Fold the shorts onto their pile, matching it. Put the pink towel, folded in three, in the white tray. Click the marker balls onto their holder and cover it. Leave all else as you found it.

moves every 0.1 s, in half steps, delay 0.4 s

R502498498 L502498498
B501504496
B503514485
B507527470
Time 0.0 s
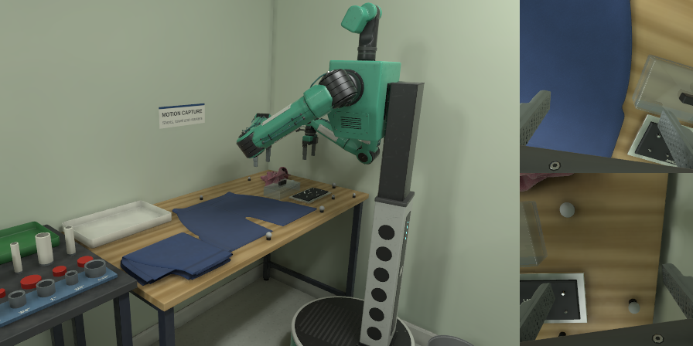C516 R574630809499600500550501586110e646609760 L507622734500600500551500586110e495576642

B511540456
B514550445
B516556438
R500498498 B518559435
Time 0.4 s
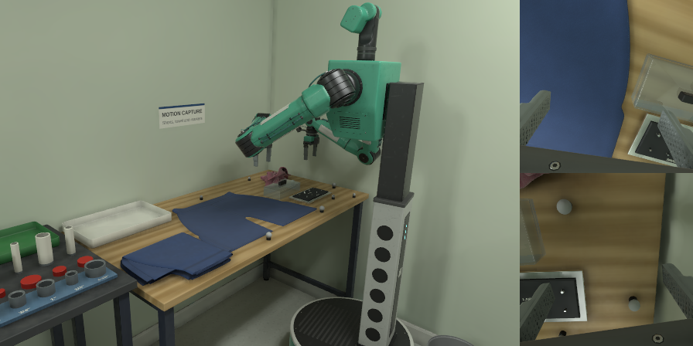C516 R577631809499600499553501585110e646609758 L507622736500600500554500584110e493576642

B517558436
B516554440
B513547448
L502498498 B510537459
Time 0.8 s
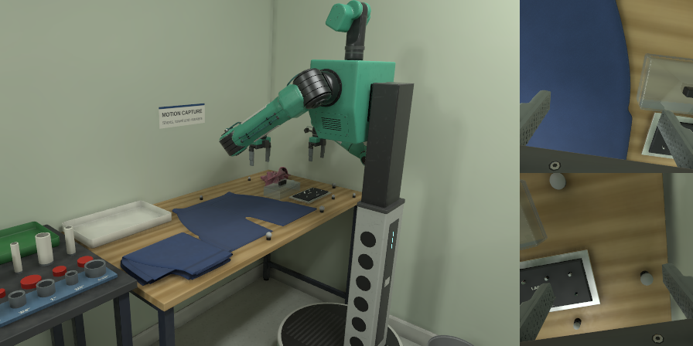C516 R584630797500600500566501575110e646609739 L504622737500600500567500574110e477576648

B506524473
B503510489
hold
hold
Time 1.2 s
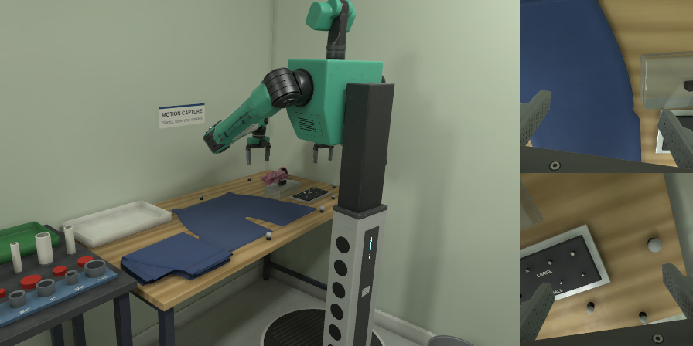C516 R591630786500600500578501563110e642609717 L502622740500600500578500562110e460576658

hold
hold
hold
R489498474500498500497e512498498 L487502498500498500497
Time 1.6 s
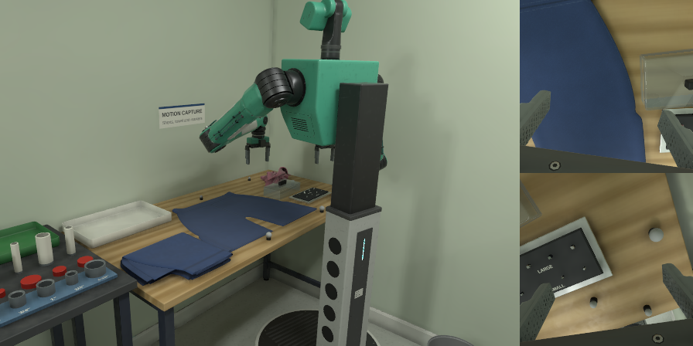C516 R593630784499600500580501560110e641609711 L502622741500600500580500559110e455576660

R480498451500498500491e529494490 L480506504500496500491
R471500428500496500500e547488488 L469510506500496500500
R462502412500494500493e556482495 L461514508502494500493
R455506399500492500500e557476501 L455520509502492500500
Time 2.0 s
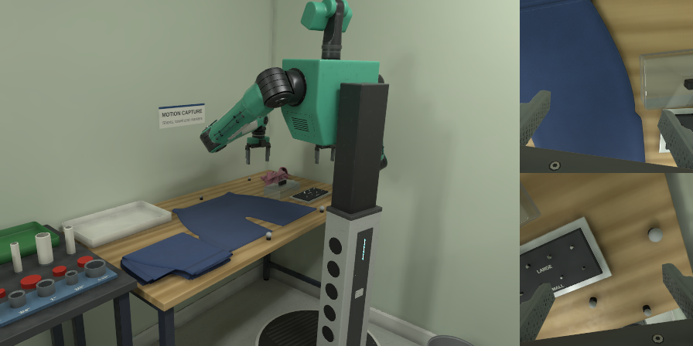C516 R592630784499600500580501560110e641609711 L502622741500600500580500560110e455576660

R454508395500492500493e553472508 L455524509500492500493
R457510399500492500500e547470519 L455528509500494500500
R460512404498492500493e537470529 L457530509500492500493
R463516408498492500500e525474532 L459530508502492500500
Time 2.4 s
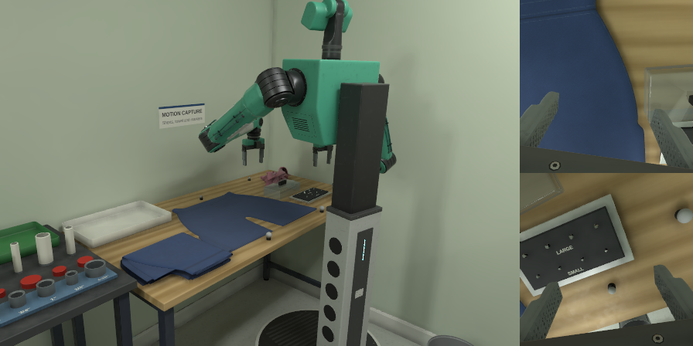C516 R586631768500600500578500563094e650607709 L495625743500600500578500563094e454576659

R466518413498492500492e506492511 L461532508502492502492
R467520419498492502500e489512486 L463534508502492502500
R468520421498494502493e482520473 L465536507500492500493
R473524428500494500500e482520473 L467538507500492500500
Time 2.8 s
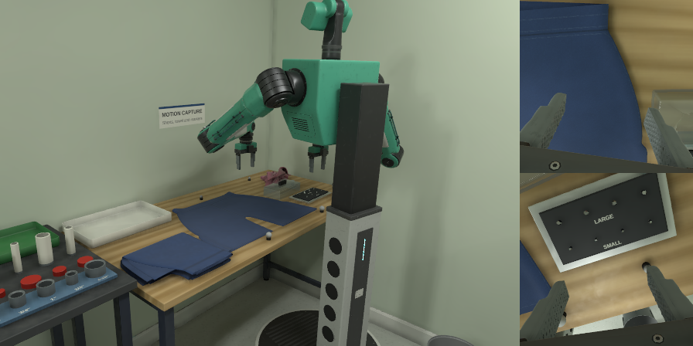C516 R577634748500600500574499567080e660601712 L485632746500600499574500567080e453576658

R476526433500492500493 L471540506502492500493
R481528438500492500500 L473540506502492500500
R482528442500492500493 L473540506500494500493
R485532448500492500500 L475542505500494502500
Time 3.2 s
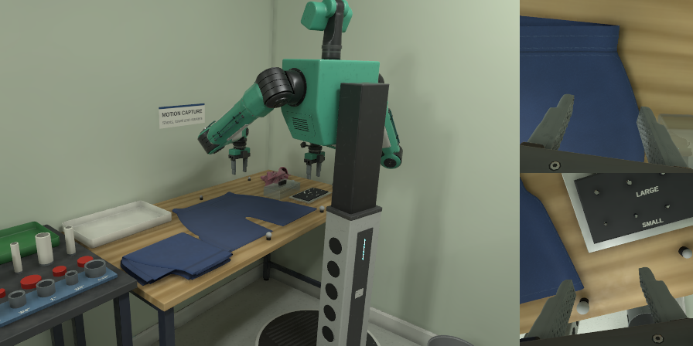C516 R570638731500600500570500571065e660602711 L477639748500600500570500571065e453577657

R488536453500492500500 L478544504502492502500
R494544458 L480546504
R494554462 L482546502500498500500
R496562468 L486546501
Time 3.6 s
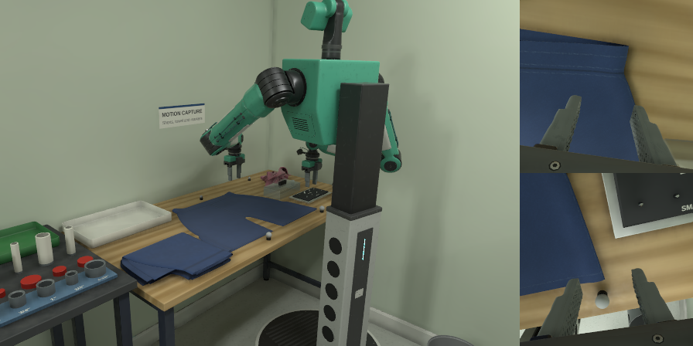C516 R566644718500600500566500575051e657605705 L471649750500600500566500575051e456579658

R499564476 L490544502
R501552484 L492534502
R500536490 L496522499
R501518494 L498510498
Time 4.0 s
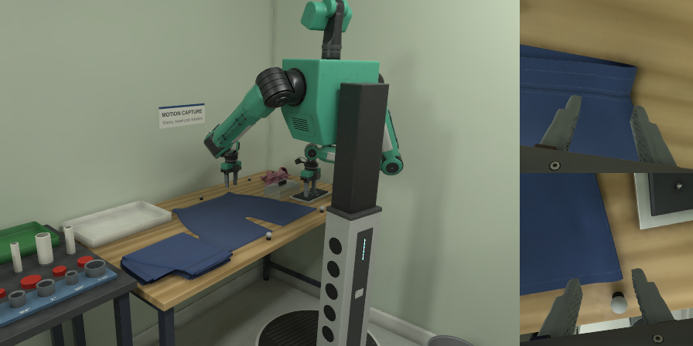C516 R564655710500600500564499577051e657607700 L467659751500600500564500577051e459581660

L500502498
hold
R500498498
hold
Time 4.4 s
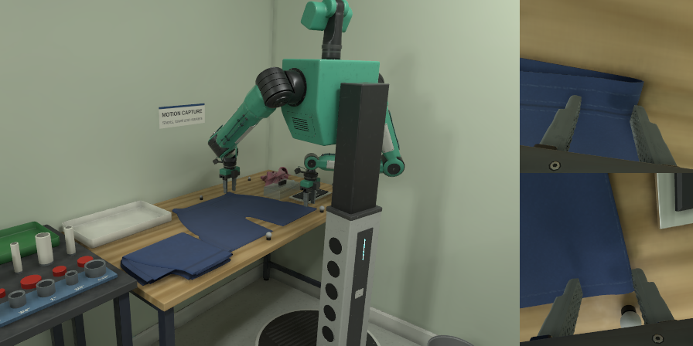C516 R564665707500600500564499577051e657607696 L466666751500600500564500577051e463582662

hold
L502496498
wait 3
R499504496 L499502496
R497514495 L499512496
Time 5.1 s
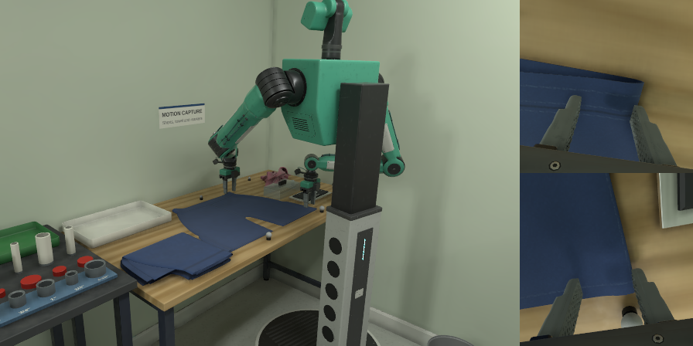C516 R564666707500600500564500577051e657607696 L466666751500600500564500577051e464582662

R496520493 L502518498
R499516496 L502518498
R502512498 L500514498
R502508500 L500508498
R500504498 L502504498502500500497
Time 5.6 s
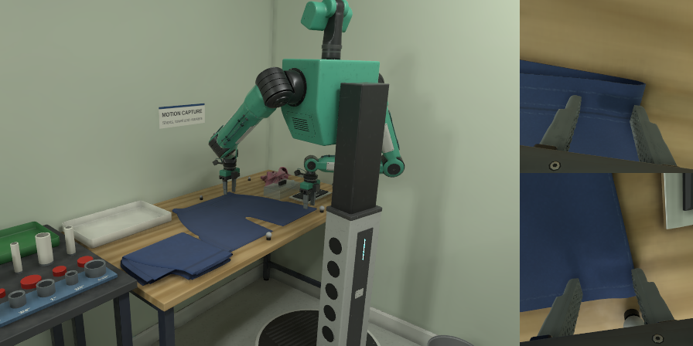C516 R563668707500600500564500577051e657608695 L466668751500600500564500577051e464582662

R500502498500500500497 L501504496500500500509
R500504498500500500509 L499506496
R502506500
hold
